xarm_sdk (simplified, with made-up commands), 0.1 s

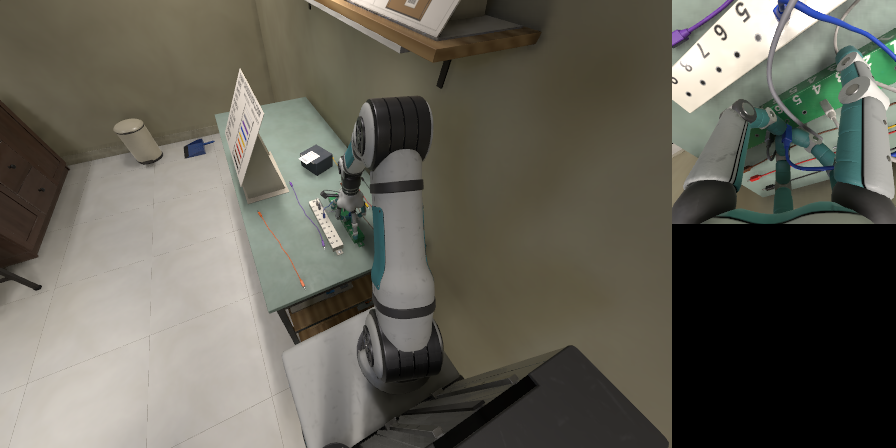R 552 -163 39, -3 -2 -100, 5 -100 2, 5, tips 0 -10 132, 89 -29 145, 8 11 133, -6 6 131, -89 -29 145. Base. Head -25 51. Camera 11 154 780, 57 -27 -78, -42 -91 0
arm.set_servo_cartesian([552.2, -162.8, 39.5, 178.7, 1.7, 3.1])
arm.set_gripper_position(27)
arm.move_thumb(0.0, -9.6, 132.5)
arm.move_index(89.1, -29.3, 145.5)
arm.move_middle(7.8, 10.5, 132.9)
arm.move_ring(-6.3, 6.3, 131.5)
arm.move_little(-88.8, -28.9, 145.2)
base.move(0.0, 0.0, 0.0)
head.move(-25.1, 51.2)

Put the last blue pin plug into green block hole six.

arm.set_servo_cartesian([552.1, -162.1, 34.3, 178.7, 1.7, 3.0])
arm.set_gripper_position(0)
arm.move_thumb(0.0, -3.6, 127.4)
arm.move_index(88.9, -29.2, 145.6)
arm.move_middle(2.9, 4.5, 127.8)
arm.move_ring(-2.3, 3.3, 128.3)
arm.move_little(-89.2, -29.1, 145.0)
